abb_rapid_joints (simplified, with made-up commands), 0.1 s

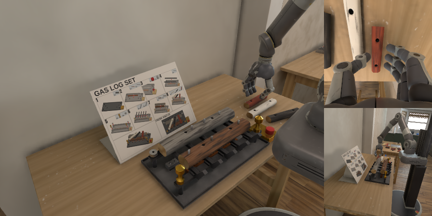R joints 56 35 18 114 -26 37 -33, 442 -327 59, 4 0 -100, 99 -9 4, 39, tips 0 -33 176, 30 30 178, 0 30 178, -30 30 178. Torso joints 757. Base. Camera -3 698 644, 64 -54 -54, -67 -74 -6
MoveAbsJ [56.4,34.8,17.9,113.5,-25.6,37.2,-32.6], v10, fine, tool0;
g_MoveTo 39.3;
Set_thumb [0.0,-32.6,175.9];
Set_index [30.3,30.3,178.0];
Set_middle [0.0,30.0,178.3];
Set_ring [-30.3,30.0,178.0];
Set_torso [756.7];
Set_base [0.0,0.0,0.0];

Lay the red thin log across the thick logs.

MoveAbsJ [55.6,36.3,17.0,113.5,-25.8,35.3,-31.3], v100, fine, tool0;
g_MoveTo 40.0;
Set_thumb [0.0,-32.9,176.2];
Set_index [30.3,30.1,178.2];
Set_middle [0.0,30.4,178.4];
Set_ring [-30.3,30.3,178.1];
Set_base [0.2,0.0,0.0];
